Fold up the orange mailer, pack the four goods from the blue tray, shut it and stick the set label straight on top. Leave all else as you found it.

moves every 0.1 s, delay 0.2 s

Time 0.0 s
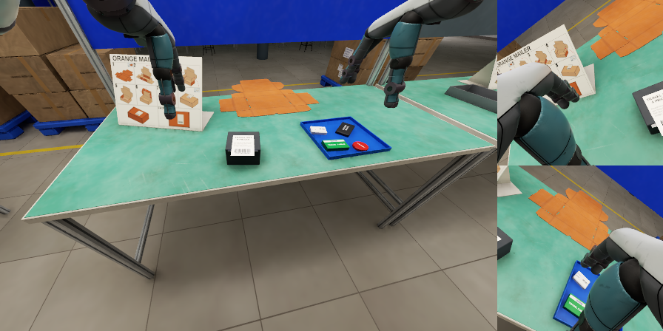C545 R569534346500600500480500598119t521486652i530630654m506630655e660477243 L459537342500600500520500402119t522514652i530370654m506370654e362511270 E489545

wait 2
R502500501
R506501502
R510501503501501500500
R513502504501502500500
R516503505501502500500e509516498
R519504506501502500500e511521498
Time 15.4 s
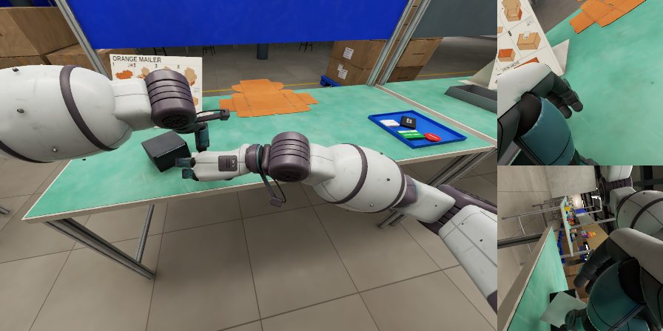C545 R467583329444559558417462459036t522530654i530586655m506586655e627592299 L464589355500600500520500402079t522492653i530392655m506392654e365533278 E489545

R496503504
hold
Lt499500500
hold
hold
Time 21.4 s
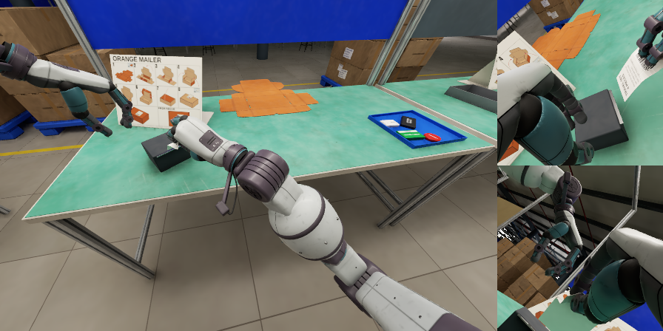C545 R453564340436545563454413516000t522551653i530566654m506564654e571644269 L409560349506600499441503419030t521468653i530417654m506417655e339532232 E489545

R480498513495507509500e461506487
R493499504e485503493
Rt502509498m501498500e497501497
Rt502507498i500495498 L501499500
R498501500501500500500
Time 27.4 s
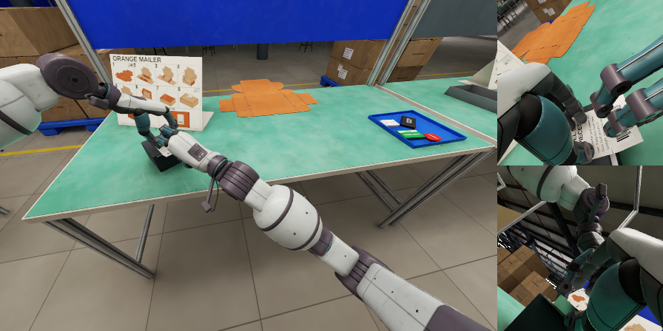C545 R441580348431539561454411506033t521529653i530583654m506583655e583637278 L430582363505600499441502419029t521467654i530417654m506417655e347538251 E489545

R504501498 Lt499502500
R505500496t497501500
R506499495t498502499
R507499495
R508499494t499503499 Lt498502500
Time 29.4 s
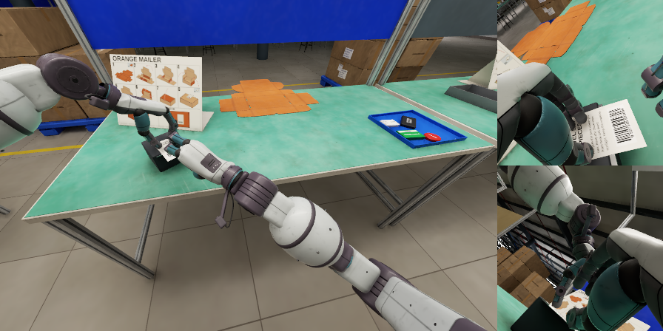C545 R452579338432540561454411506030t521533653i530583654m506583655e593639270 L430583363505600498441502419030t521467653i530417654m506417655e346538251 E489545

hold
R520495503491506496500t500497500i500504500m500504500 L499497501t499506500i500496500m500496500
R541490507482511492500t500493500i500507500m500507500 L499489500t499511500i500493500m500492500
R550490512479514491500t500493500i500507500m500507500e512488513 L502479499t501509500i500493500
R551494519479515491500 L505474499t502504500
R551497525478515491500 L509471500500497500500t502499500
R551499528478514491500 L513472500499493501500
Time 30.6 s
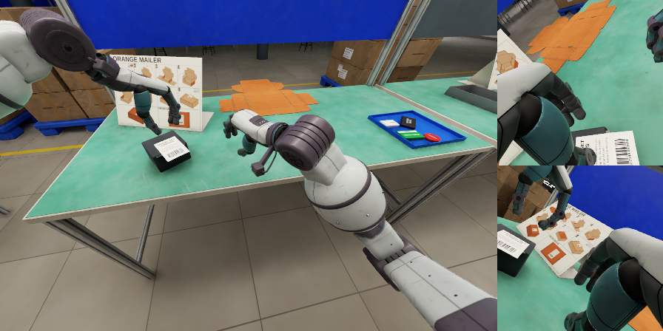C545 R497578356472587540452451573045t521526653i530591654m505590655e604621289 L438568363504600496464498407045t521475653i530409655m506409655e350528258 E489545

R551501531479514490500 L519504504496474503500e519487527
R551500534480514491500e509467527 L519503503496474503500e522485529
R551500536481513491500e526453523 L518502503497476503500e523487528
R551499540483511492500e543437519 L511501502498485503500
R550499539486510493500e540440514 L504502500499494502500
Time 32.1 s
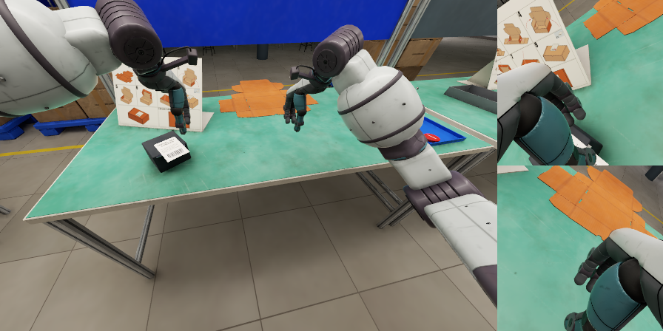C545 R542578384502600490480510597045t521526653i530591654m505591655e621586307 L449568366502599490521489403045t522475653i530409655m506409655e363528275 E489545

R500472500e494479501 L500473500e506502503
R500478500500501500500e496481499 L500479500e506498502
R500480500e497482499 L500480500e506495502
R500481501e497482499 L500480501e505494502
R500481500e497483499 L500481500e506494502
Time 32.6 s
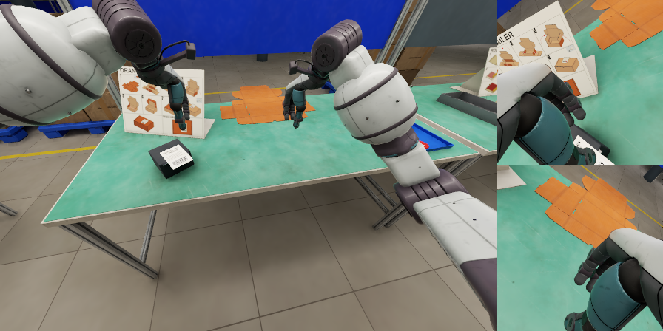C545 R542577387502600490480510598045t521526653i530591654m505591655e617588310 L449567369502600490521490403045t522475653i530409655m506409655e365541279 E489545

R500480500e497483499 L500481500e506494501
R500480500e497482499 L500481500e506494501
R500481500e497482498 L500481500e507495501
R500480500e497481498 L500480500e508496502
R500480500e496482498 L500480500e509498502
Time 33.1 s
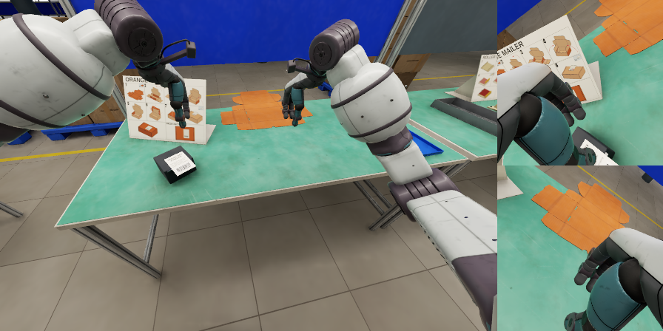C545 R541576390502600490480510598045t521526653i530591654m505591655e615589312 L448567371502600490521490403045t522475653i530409655m506409655e368549282 E489545

R500484500e496484497 L501485500e510500501
R499492500e497489495 L500492501499500500500e510505501
R500499500e498497497 L500499501e509511502
R500502500 Le505510502
L500501500
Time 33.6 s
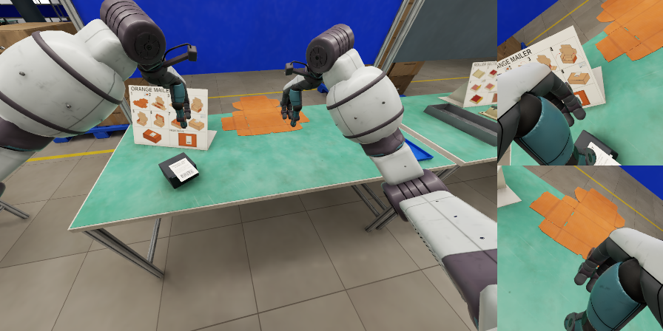C545 R540580393502600490480510598045t521526653i530591654m505591655e613593313 L447570374503599490521489403045t522475653i530409655m506409655e372561286 E489545

R500497501500500500500
hold
hold
R500500500 B501498500
B504495500
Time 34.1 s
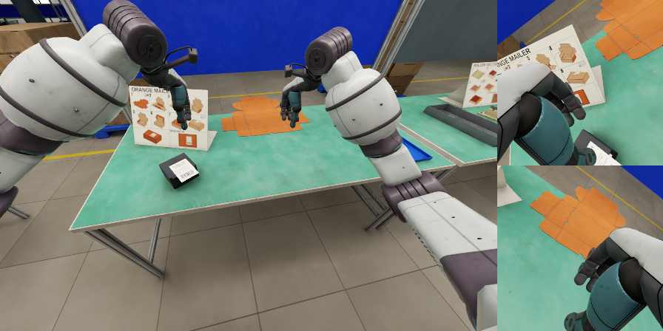C545 R541580393502599490480510597045t521526653i530591654m505591655e612593313 L447570374502599489521489403045t522475653i530409655m506409655e373562286 E489545

B506491500
B509487501
B511484501
B513481501
B515478500
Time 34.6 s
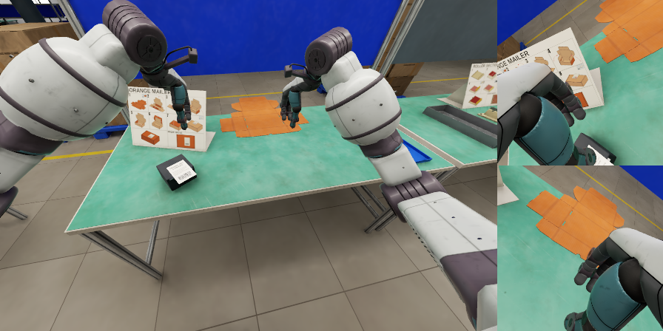C545 R541580393502599490480510598045t521526653i530591654m505591655e613593314 L447570374502599490521489403045t522475653i530409655m506409655e373562287 E489545

B517475500
B519473501
B521471501
B523468501
B524466501
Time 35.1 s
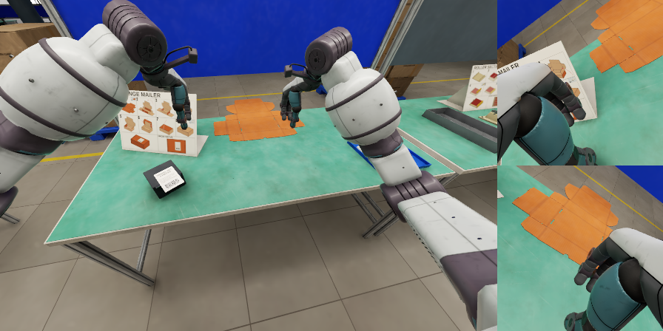C545 R541580393502599490480510598045t521526653i530591654m505591655e614593315 L447570374502599490521489403045t522475653i530409655m506409655e374562288 E489545

B525464501
B526463501
B526462501
B527461502
B527461502
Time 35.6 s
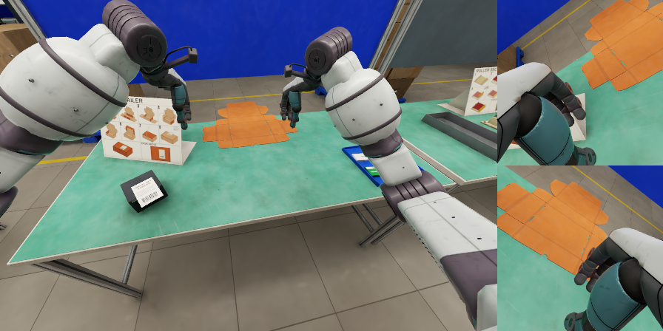C545 R541580393502599490480510598045t521526653i530591654m505591655e614593315 L447570374502599490521489403045t522475653i530409655m506409655e374562288 E489545

B527461501
B527461501
B527461501
B527462501
B526464501
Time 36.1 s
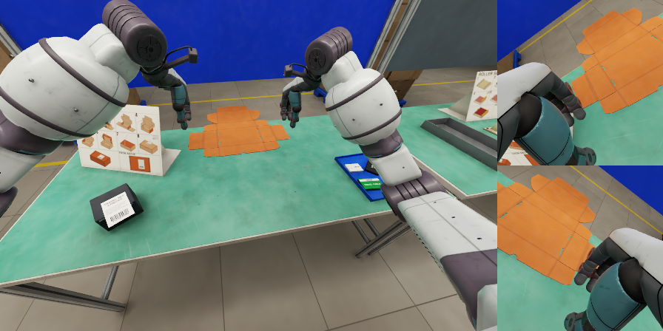C545 R541580393502599490480510597045t521526653i530591654m505591655e614593315 L447570374502599489521489403045t522475653i530409655m506409655e374562288 E489545

B525465501
B523467501
B522469501
B520471501
B518473501
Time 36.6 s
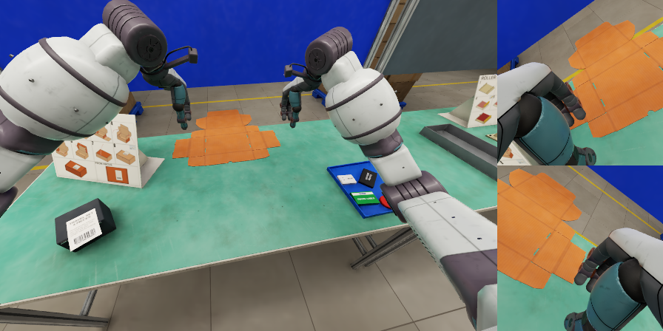C545 R541580393502599490480510597045t521526653i530591654m505591655e614593314 L447570374502599489521489403045t522475653i530409655m506409655e374562287 E489545

B516476501
B515479501
B513482500
B510485500
B508489500
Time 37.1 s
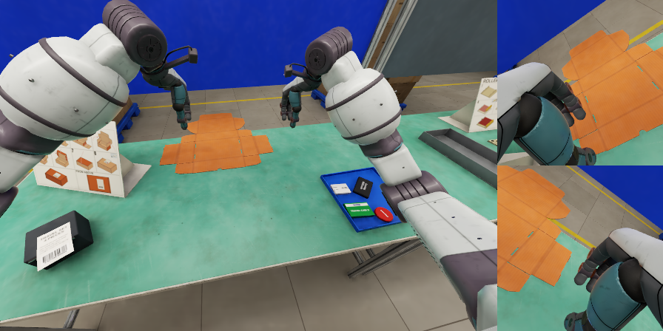C545 R541580393502599490480510597045t521526653i530591654m505591655e613593314 L447570374502599489521489403045t522475653i530409655m506409655e373562287 E489545

B505493501
B503496500
hold
hold
hold
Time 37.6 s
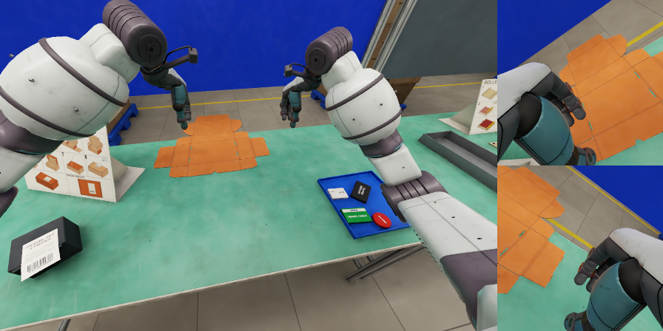C545 R541580393502599490480510597045t521526653i530591654m505591655e612593313 L447570374502599489521489403045t522475653i530409655m506409655e372562286 E489545

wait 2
E506500
E523501
E541502
E547502
hold
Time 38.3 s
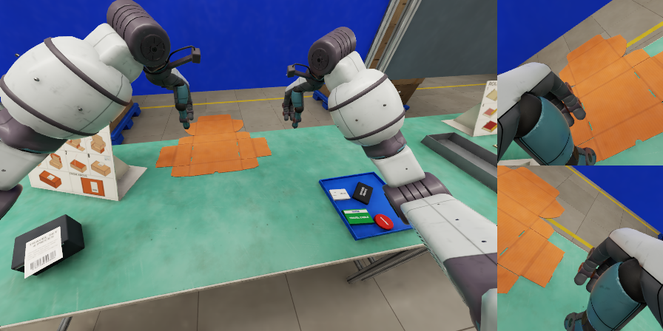C545 R549580391501599490485510598045t521526653i530591654m505591655e616593307 L455570376502599489516489402045t522475653i530409655m506409655e375562292 E492545

hold
hold
hold
hold
hold
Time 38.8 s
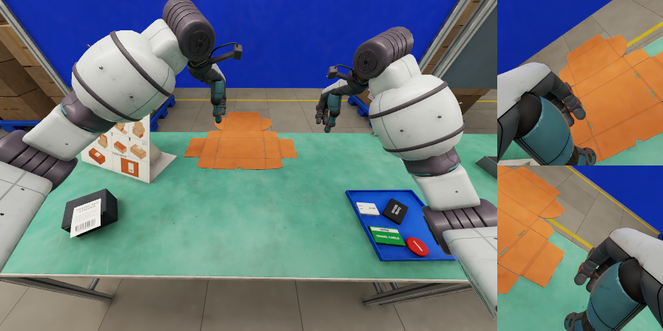C545 R571580382500599490499510599045t521526653i530591654m505591655e627593291 L476570382500599489502489401045t522475653i530409655m506409655e386562310 E500545

hold
R491500528498500500500e495481517 L490515518499500502500
R482500556496501500500e478471536 L479530535498501503500
R478501569495501500500e462472544 L473539545498501503500
R476505569495501500500e455476542 L472540546498501504500
R478512565496501500500e454478537 L473538543499501504500
R481521560498501500500e456482531 L475536541499501504500
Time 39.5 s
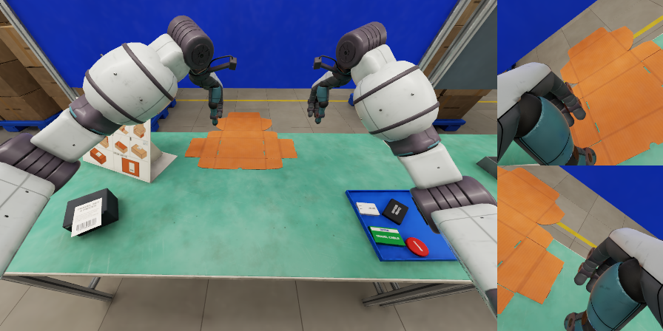C545 R564580404500599483500517599045t521525653i530591654m505590655e613581307 L468582396496599486501486401045t522475653i530409655m506409655e387564309 E500545

R484537551 L475536541500501504500
R486550543 L475537543500502504500
R488561534501500499500e470515506 L475538543499501504500
R490563529e472516503 L475537543499501504500
R491565526 L474537543500501504500
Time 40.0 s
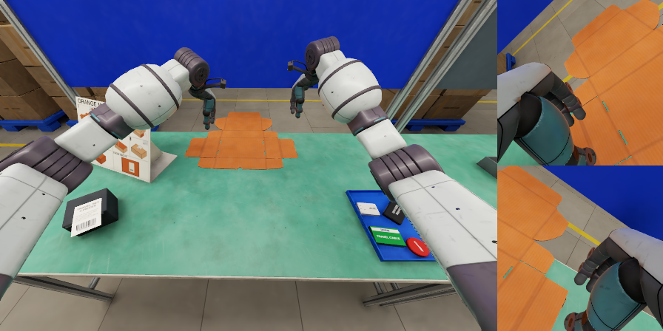C545 R555598432499598478501522598045t521525653i530591654m505591655e592577318 L453601418488598483500483402045t522475653i530409655m506409655e393567313 E500545

R492560523 L475537543500501504500
R494539514502500500500 L475537542500501504500
L476534539500502505500
L485521524
L496506508
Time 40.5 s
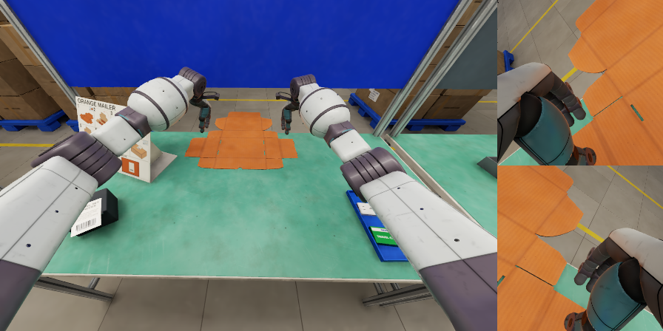C545 R551624443500598478501522598045t521525653i530591654m505591655e582581320 L439621440481596479499479402045t522475653i530409655m506409655e411567320 E500545

R500500499
L499500500
hold
hold
hold
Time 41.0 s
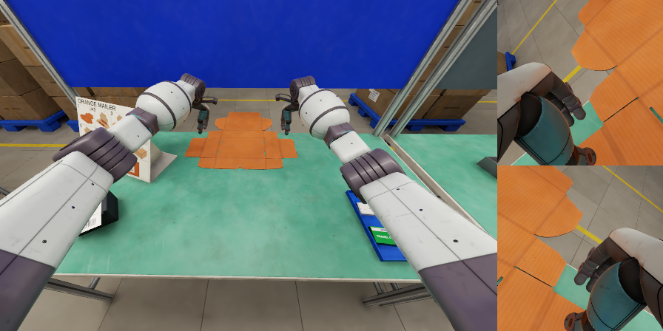C545 R552624443500598479501521598045t521525653i530591654m505591655e582582320 L436624445479596480499480402045t522475653i530409655m506409655e413567321 E500545

L501499500
hold
hold
hold
R497514501 L499514500e501501501
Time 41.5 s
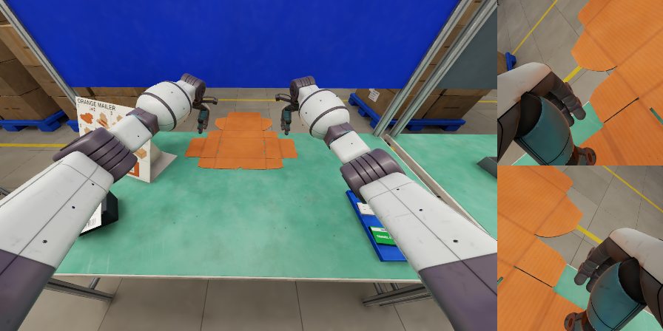C545 R551625443500598479501521598045t521525653i530591654m505591655e582582320 L437624445479596480499480402045t522475653i530409655m506409655e413567321 E500545

R494527501 L497527500
R495530501 L498529500
R499521501 L499522501
R500510500 L500511500
hold
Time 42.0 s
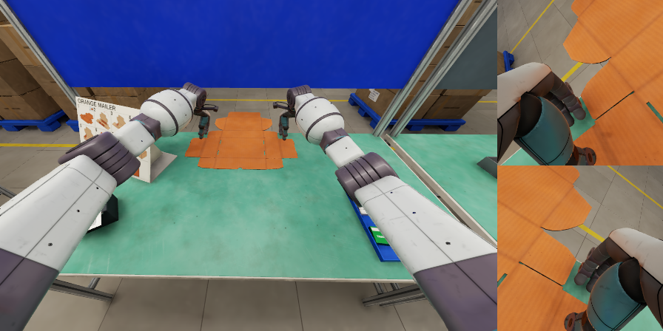C545 R550635443500598479501521598045t521525653i530591654m505591655e579585319 L436635445479596480499479402045t522475653i530409655m506409655e414570320 E500545

hold
hold
hold
Ri499501501
hold
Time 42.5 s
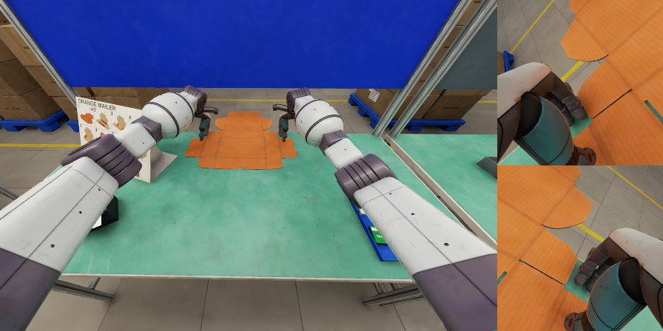C545 R550636444500598480501520598044t521525653i530590654m505591655e579585319 L436636445479596480499480402045t522475653i530410654m506409655e414571321 E500545

L499501500
R501502500
Ri500502500
hold
Li501499501
L500502500
L500505500
L500507500
Ri500502501 L500507500
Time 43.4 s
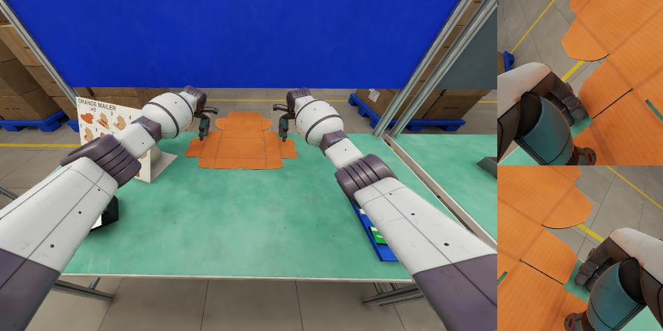C545 R550636444500598480501520598045t521525653i530590655m505591655e579585319 L436636445479596481499480402045t522475653i530410655m506409655e414571321 E500545

Li500498500
hold
Ri501502500 Li500497500
R500503498 L500505497
R500503492 L499504491i501496500
R500503491 L499503490
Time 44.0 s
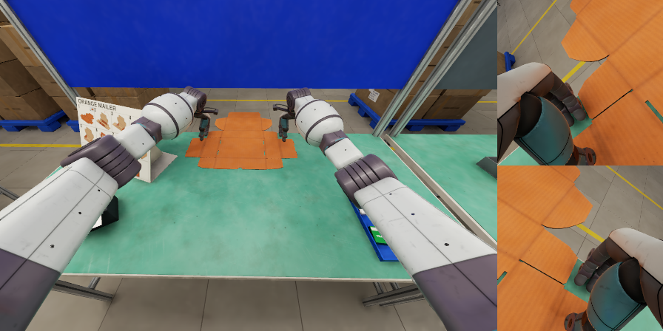C545 R550636443500598480501520598045t521525653i530591655m505591655e580586319 L436636445479596482499481402045t522475653i529410654m506409655e413572320 E500545

R500503494 L499503493
Li501500501
Ri499499500 Li500501501
Ri499499499 Li500502501
Ri499498499 L500504500i500502500 B497499500
R500503500 B487496499
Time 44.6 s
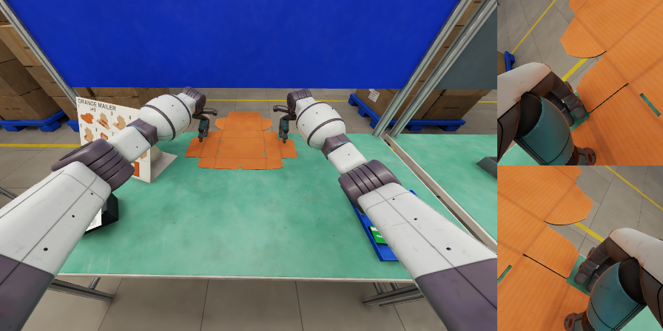C545 R550636441500598480501520598046t521525653i530592655m505591655e582589317 L436635442479596481499481402046t522475653i530407655m506409655e410573319 E500545

Li500502500 B473492499
B460488498
Ri500500501 Li501501500 B450485497
B444483497
B442482497
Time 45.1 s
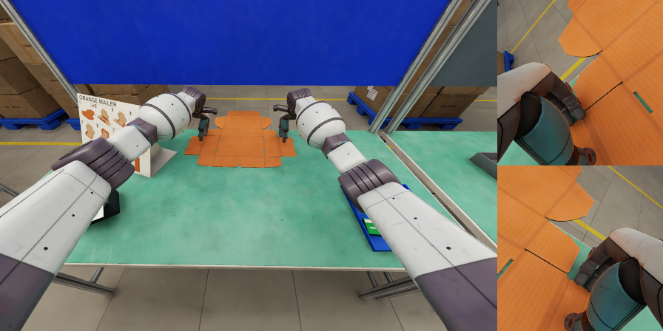C545 R550636441500598480501520598045t521525653i530590654m506591655e584588313 L436635442479596481499481402045t522475653i529409655m506409655e411573315 E500545

B443482498
B448484498
B458487498
B470491498
B483495499
